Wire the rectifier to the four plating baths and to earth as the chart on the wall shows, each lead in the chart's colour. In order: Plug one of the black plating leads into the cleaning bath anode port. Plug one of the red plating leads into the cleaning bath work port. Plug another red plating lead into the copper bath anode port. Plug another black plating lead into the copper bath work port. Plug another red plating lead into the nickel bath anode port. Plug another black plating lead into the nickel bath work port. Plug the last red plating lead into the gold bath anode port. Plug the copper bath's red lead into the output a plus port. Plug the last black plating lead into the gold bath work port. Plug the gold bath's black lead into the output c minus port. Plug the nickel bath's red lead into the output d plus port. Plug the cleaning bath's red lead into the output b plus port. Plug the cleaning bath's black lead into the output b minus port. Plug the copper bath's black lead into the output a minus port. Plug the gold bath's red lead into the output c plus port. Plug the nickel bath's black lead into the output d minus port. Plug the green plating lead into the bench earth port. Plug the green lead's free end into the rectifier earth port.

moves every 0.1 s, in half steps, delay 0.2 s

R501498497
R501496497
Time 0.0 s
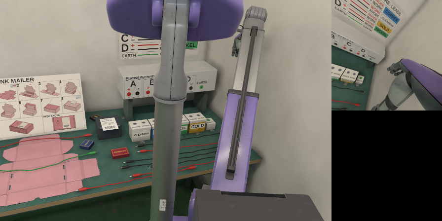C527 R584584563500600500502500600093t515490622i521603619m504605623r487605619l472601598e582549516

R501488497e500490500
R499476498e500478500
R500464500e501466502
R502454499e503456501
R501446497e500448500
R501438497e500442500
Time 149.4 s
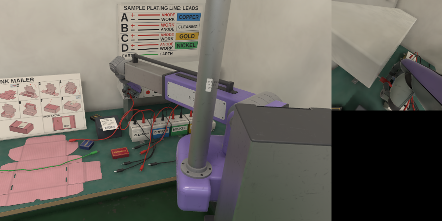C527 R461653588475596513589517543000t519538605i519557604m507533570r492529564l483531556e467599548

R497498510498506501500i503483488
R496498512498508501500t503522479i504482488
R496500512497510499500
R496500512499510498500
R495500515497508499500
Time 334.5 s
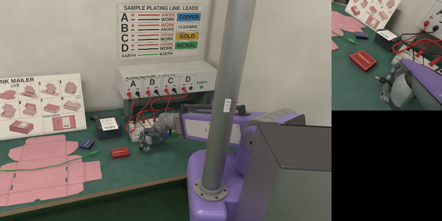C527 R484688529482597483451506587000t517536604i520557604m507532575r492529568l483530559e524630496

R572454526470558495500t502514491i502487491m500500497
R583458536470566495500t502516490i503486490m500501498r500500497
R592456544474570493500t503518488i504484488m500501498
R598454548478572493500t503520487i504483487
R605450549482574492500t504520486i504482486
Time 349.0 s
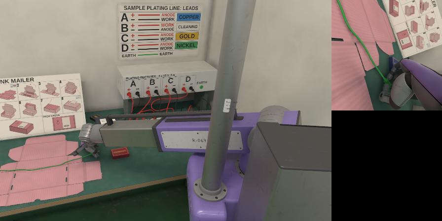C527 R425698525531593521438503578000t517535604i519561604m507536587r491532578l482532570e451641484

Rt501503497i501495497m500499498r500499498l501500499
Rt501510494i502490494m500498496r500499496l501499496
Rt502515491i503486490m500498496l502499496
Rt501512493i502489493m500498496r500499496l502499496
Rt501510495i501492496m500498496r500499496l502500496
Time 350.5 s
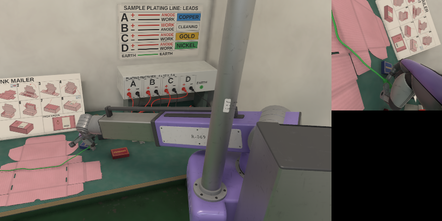C527 R423682521531593519439504579000t518537604i519558604m507531573r492529566l483531557e450627482

R502392467490506497500t501511492i502489493m500501498
R514394458485508495500t502513491i503488492l500500501
R522394453483508494500t502514490i501487491
R531392447482510492500t503516489i500486490
R535392446479508489500
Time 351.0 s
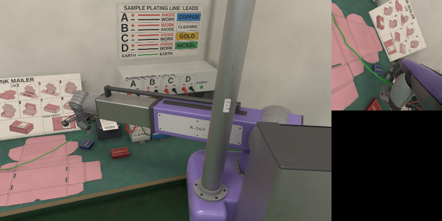C527 R425657512533594509443513581000t517537604i519557603m507533570r492529564l483531556e450603478

R537396447477508490500i503486491
R541400452474506489500
R553412460475506490500
R567428474473506491500
R589448491474506493500
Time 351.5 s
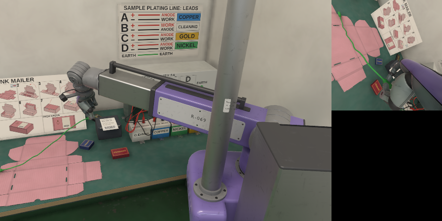C527 R434632499540591490450532580000t518536605i519557603m507533570r492529564l483531556e454579475

R606468508473508496500
R621480519473510498500
R628488525474512499500
R631490528475514501500
R632492530475514501500
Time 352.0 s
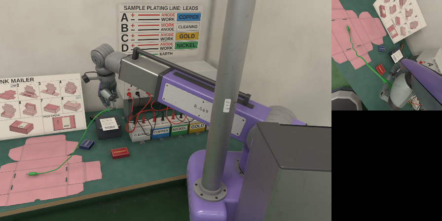C527 R459624500540586468456549575000t518536605i519557603m507533570r492529564l483531556e476571484

R630496535477514502500t502517487i503487492
R628502542483516505500
R627506549486520508500
R622510555490522508500
R623512562493524509500
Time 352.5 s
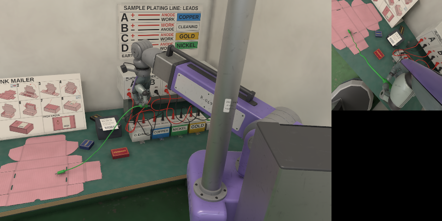C527 R489624508531580449463560571000t519537605i519557603m507533570r492529564l483531556e505572498

R622516564495524510500
R621516562497524510500
R621516562497524510500
R618516561498526511500
R617520564501526513500
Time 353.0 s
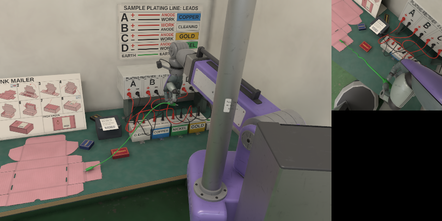C527 R518627523512579440472561574000t519537605i519557603m507533570r492529564l483531556e534575511

R615526563505526517500
R611534564509526522500
R607542566513526527500
R603550567518528529500
R602554570521530531500
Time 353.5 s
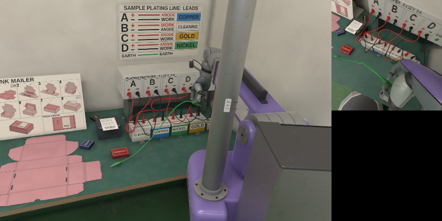C527 R543634539485581443479554581000t519537605i519557603m507533570r492529564l483531556e564582520

R600556568522532530500
R595558568524534529500t501517486
R589562568527536530500
R574566570530538533500
R557570574530540538500
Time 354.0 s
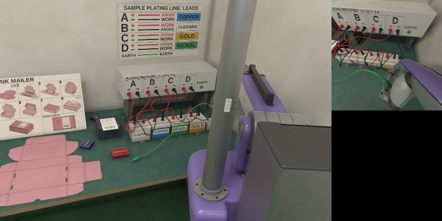C527 R565648557451580466491534593000t518537605i519557603m507533570r492529564l483531556e593599523

R539570579530544540500
R523568586529546542500
R508560587527544541500
R496554589522540541500
R487544593518536536500
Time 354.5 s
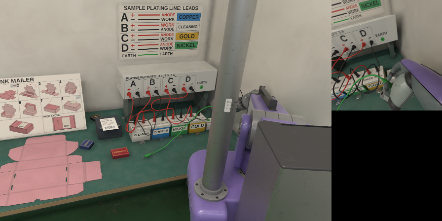C527 R573663578421562505516513598000t518537604i519557603m507533570r492529564l483531556e605625524

R480534592514530531500
R475524591509522524500
R474516587507512519500
R474510581505506513500
R476508571505504509500
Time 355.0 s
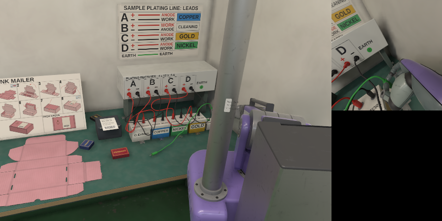C527 R568670601412539527533509594000t518537604i519557603m507533570r492529564l483531556e600642537

R479504556505502507500
R485502538
R491500521
R497498508t501512489i502491495m500500499l501500500
Rt501508493i501496499r500500498
